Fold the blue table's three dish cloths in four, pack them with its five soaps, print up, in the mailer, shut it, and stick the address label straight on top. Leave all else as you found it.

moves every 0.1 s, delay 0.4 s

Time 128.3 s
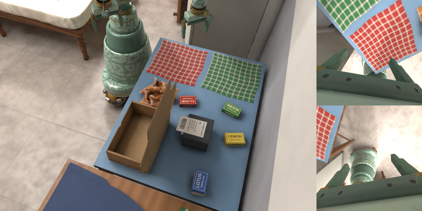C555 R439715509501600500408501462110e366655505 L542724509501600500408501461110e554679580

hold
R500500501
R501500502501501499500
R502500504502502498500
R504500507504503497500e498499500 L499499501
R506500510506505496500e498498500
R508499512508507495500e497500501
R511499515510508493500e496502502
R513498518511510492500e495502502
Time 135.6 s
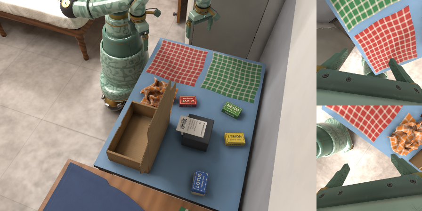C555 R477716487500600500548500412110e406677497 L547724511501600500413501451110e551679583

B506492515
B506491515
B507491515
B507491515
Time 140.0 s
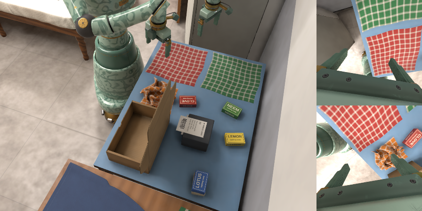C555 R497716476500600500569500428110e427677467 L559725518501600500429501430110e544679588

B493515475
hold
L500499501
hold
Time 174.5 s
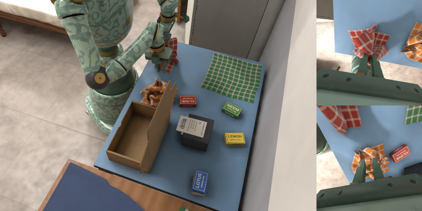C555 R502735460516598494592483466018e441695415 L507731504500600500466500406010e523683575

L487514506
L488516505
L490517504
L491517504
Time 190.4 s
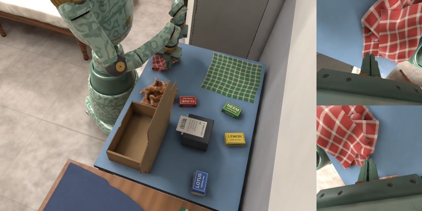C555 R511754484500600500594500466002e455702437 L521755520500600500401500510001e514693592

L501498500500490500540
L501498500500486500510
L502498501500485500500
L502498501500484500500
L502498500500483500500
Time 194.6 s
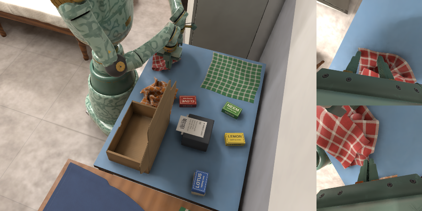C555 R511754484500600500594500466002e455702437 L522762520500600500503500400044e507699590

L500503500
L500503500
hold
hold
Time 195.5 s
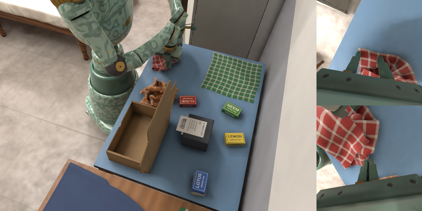C555 R511754484500600500594500466002e455702437 L522763520500600500503500400042e507699590

R500499500 L500502501500500500493
hold
L500503501500500500493
hold
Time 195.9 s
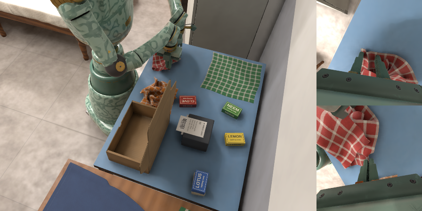C555 R511754484500600500594500466002e455702437 L522763520500600500503500400030e507700590

L499502501500500500493
hold
L499503500500500501496
hold
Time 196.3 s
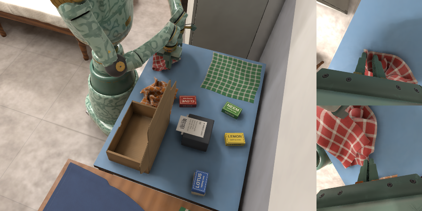C555 R511754484500600500594500466002e455702437 L522763520500600500503500400017e507700590

L500502500500499500497
hold
L500502501500500500500
hold
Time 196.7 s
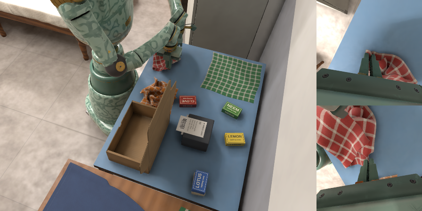C555 R511754484500600500594500466002e455702437 L522763520500600500503500400005e507699590

L500503500
L499503500500500500504
hold
L500502500
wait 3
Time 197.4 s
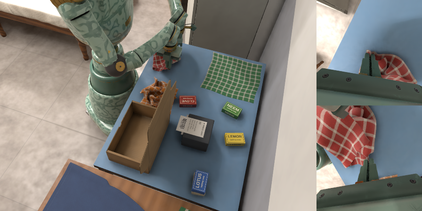C555 R511754484500600500594500466002e455702437 L522763520500600500503500400003e507700590

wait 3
L499503501
hold
L500502500
hold
hold
R500498499500500500497 L500498501500501500500
R500495498 L501494501500503500500
R500492498 L502486500500506500500
R499489498500500500504 L503479500501508500500
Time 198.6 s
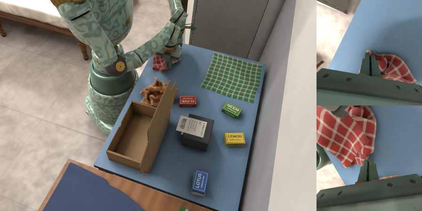C555 R511754484500600500594500466002e455702437 L522763520500600500503500400003e507700590

R499487496 L504475501501509500500
R500485495 L504474501500509500500
R503482495499500498500 L506474499500508498500
R505480494499500497500 L508475498500507497500
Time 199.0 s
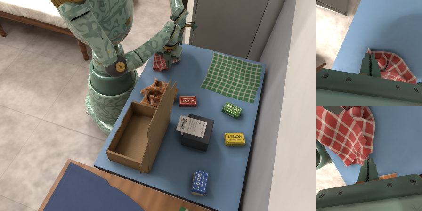C555 R511751483500600500594500466002e455702437 L523759520500600500497500400003e508698591

R507479493499500496500 L509475498499506496500
R508477493498500495500 L511475498499505495500
R508476493498500495500 L511476498499505495500
R509477493498500496500 L510476498499505495500
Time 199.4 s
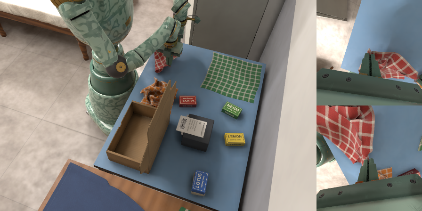C555 R512743481503600499594497466002e457699433 L525746520503600500483500401003e514693591

R509477493498500496500 L511475497498505495500
R508476493498500495500e506492494 L511475497498505495500
R508476492498500495500 L510476498499505495500
R509477493498500495500 L511476497499505495500
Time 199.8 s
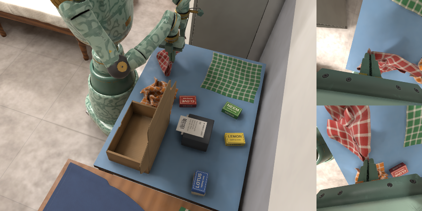C555 R515733477510599496593489466002e460694429 L530735519510599497475500403003e518688592

R511478493498500495500 L513477496499504495500e506491497
R514479493498500495500 L515478495499502495500
R516479492498500494500 L516479494498501494500
R518480492498500494500 L518481494498501494500
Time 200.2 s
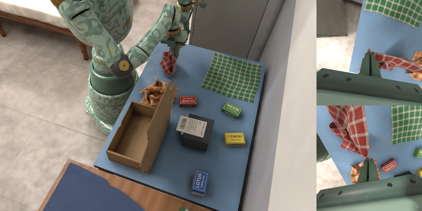C555 R519724474516598494592483466002e462691427 L534726518517598494469500405003e521684592

R518481492498500494500 L519481493498501494500
R519481493498500494500e507495502 L519481493498500494500
R519481493498500494500 L519481493497500494500
R519481493498500494500 L519481493498500494500
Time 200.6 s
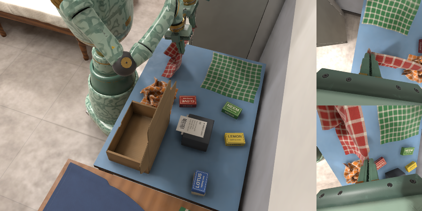C555 R525715471524597491591474467002e466686425 L541716515524597491466500406003e524680590

R518481493498500494500 L518482493498500494500
R516483493498500494500 L516483494498500495500
R512487495498500495500 L512487496498500496500
R507491497 L507491497499500497500
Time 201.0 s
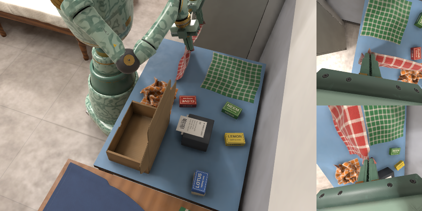C555 R534706468532594488588466468002e469683425 L550708512533594488466500406003e527677588

R503495499 L503495499
hold
L500500500
hold
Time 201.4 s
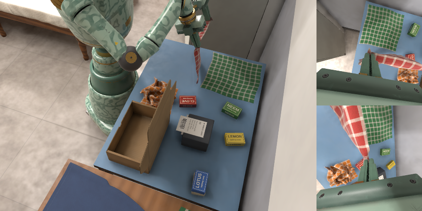C555 R540700465539591486585458469002e472680426 L556702510539591486466500406003e528674586

hold
hold
L499500501
hold
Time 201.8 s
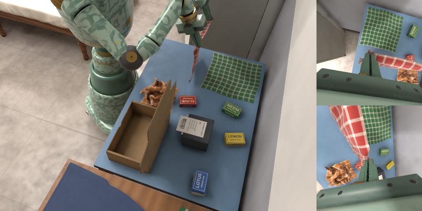C555 R540699465539591486585458469002e473679426 L557701509539591486466500406003e529673586

R500500501
hold
hold
hold
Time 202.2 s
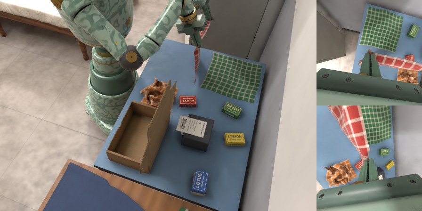C555 R540699465539591486585458469002e473679426 L557701510539591486466500406003e529673586

hold
hold
hold
hold
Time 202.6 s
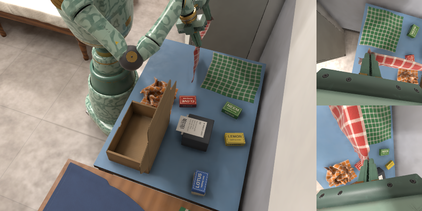C555 R540700465539591486585458469002e473679426 L557701510539591486466500406003e529673586

hold
hold
hold
hold
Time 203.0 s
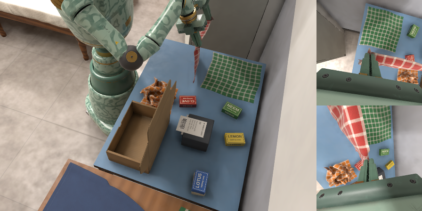C555 R540700465539591486585458469002e473679426 L557701510539591486466500406003e529673586

hold
hold
hold
hold
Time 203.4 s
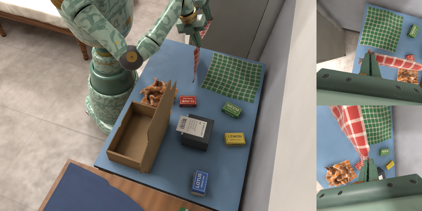C555 R540700465539591486585458469002e473679426 L557701510539591486466500406003e529673586

hold
hold
hold
hold
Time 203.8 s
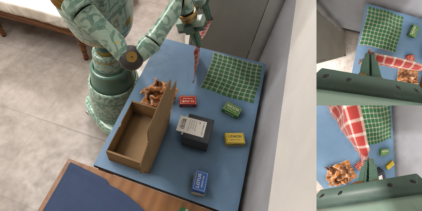C555 R540700465539591486585458469002e473679426 L557701510539591486466500406003e529673586

hold
hold
hold
R497502501 L497502501
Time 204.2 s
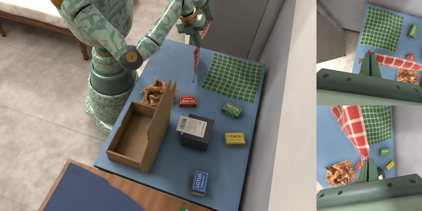C555 R540700465539591486585458469002e473679426 L557701510539591486466500406003e529673586

R494505502 L494505502
R489510503 L489508504500500501500
R485513505 L486512505e494510506
R483516506500500501500 L483515506500500502500e492512507
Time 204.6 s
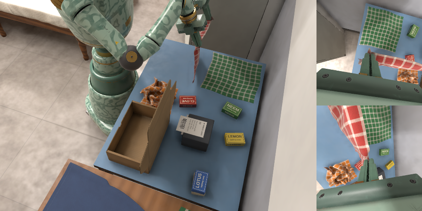C555 R540700465539591486585458469002e472680426 L556702510539591486466500406003e529674586

R483517506501500502500 L482515506
R482517506501500503500e490512501 L482515506501500502500
R482516507501500503500 L482516507501500503500
R482516507501500503500 L482517507501500504500
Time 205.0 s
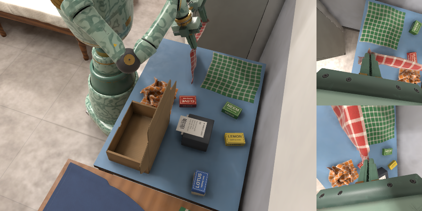C555 R535705467539591486585458469002e470682425 L552706511538591486466500406003e527676588

R481517507501500504500 L481517507501500504500
R481517506501500504500 L481516507502501503500
R482516506501500503500 L482516506502501503500
R482516507501500503500 L482516507501500504500
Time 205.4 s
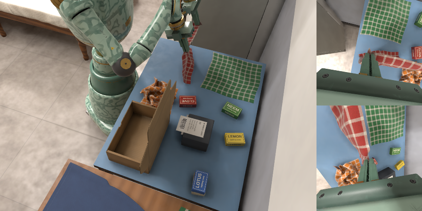C555 R528712470536592487587462468002e465687425 L544713514535593487466499406003e524680591

R482517507501500504500 L481516507501500504500
R481516507502500504500 L481516507502500504500
R480516507502500504500e488510502 L481516507502500504500
R481516506502500505500e488510503 L481516506502500505500
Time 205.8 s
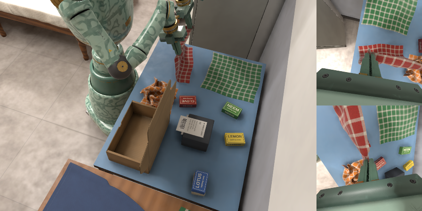C555 R520720473531594489589467468002e461691425 L536721517530595489465500406003e521683594

R481516507502500505500 L481516507502500505500
R481516507502500505500 L481516507501500505500
R481516507502500505500 L481515507501500505500
R482515507501500505500 L481515507502500505500
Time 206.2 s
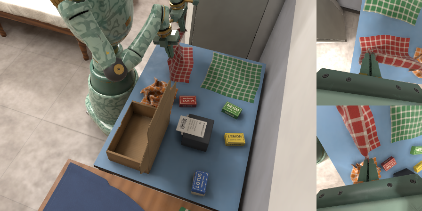C555 R512727476525596491590473467002e457694425 L528728520524597491465500406003e518687596

R483514506501500504500 L483514506502500504500
R487510505501500503500 L487511505501500503500
R491507503501500502500 L492506503501500502500
L496503501
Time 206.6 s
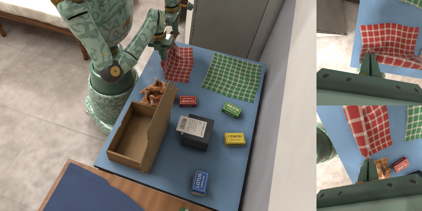C555 R503735479517598494592482466002e451698426 L519736523516598494465500406003e514690599

R499501500
hold
hold
hold
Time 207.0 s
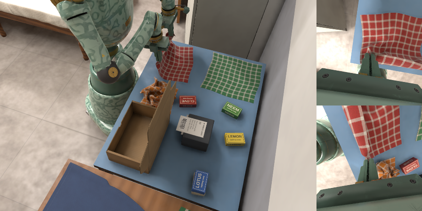C555 R499738480514599495593485466002e449700427 L515739525513599495466500406003e513691599

R502500499500500501500 L501500500
R506500498500499501500 L503500499500499501500e498502499
R510501496501498502500 L507501498500498502500
R514502495501497502500 L509502497500497502500
R517503494501497502500 L510503496500496502500
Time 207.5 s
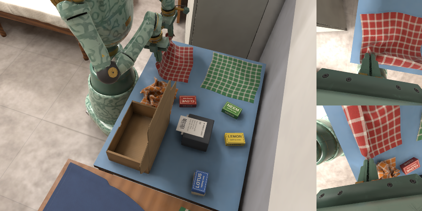C555 R499739480514599495593485466002e449700427 L515739525513599495466500406003e513692599

R517503494501497502500 L510503496500496502500
R516504494500497502500 L511504496500496502500
R516505494500497502500 L512506496500496502500
R515507495501497503500 L513508496501497502500
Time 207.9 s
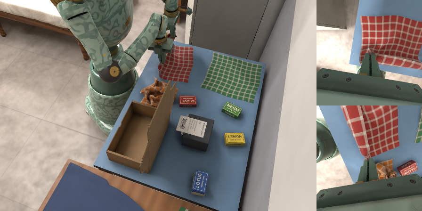C555 R505740478510599496595489469002e452698427 L519740524510599496470499405003e513692598

R515509496501497503500e505502508 L514509497501497502500
R514511496501497502500 L515510496501497502500
R513511496501498502500 L515510496500497502500
R513510495501498502500 L514510496500496502500
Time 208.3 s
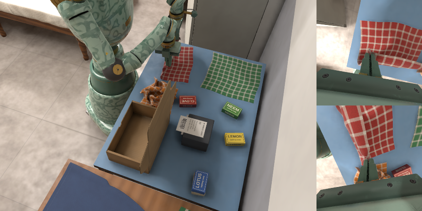C555 R511742476507600497596492473002e455697428 L523743522507600497475499403003e513692596

R514510496501497502500 L514511496501496503500
R513511496500497502500 L514512496501497502500
R512513496500498501500 L513512497500497501500
R510514497 L511514497500497501500
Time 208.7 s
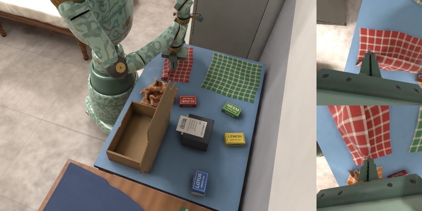C555 R518747474502600499597498477002e458697432 L530748520503600498480499402003e514693592

R509515498500500500500 L510516498
R508516498 L508516498500498500500
R507515498 L508514498
R505510499 L506510498500499499500
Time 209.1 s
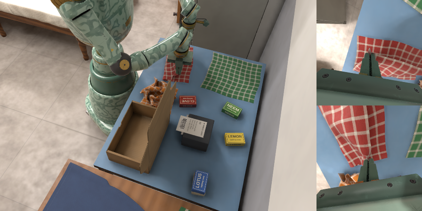C555 R524753472500600500598500480002e461697436 L536754518500600499485499401003e514694587

R503506499 L503507499500499499500
R501503499 L501503500
R500501500
hold
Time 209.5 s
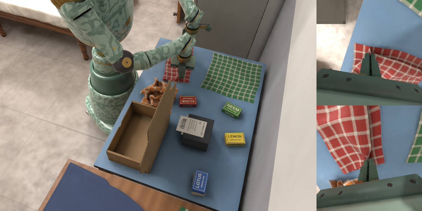C555 R527759472500600500598500480002e463697439 L540760518500600500487500401003e513695584

hold
R500499500 L501500500
R501499499500499500500 L502500500
R502500498 L503500499
R502500498 L504501499
R502500498 L504501499
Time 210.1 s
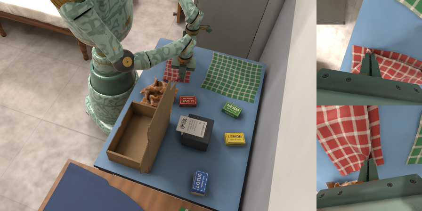C555 R528760472500600500598500480002e463697439 L540761517500600500487500401003e513695584

hold
hold
hold
R500500499500500500538 L500500501501500500540
